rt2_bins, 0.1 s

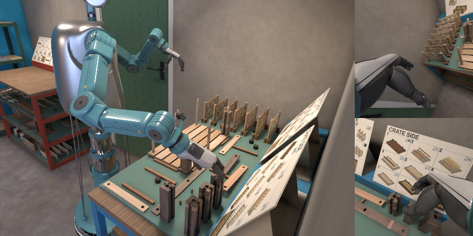R 268 -738 201, 40 24 -89, 52 -85 0, 51, tips 15 14 124, 21 79 125, 4 80 126. L 471 53 325, 0 0 -100, -100 1 0, 96, tips 15 12 123, 21 -106 124, 4 -106 125. Base. Camera -56 -1232 655, 36 83 -43, 92 -39 2

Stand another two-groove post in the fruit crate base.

0 126 125 123 128 128 128 121 128 128 128 128 128 128 128 128 128 128 128 128 128 128 128 0 128 128 128 128 128 128 128 128 128 128 128 128
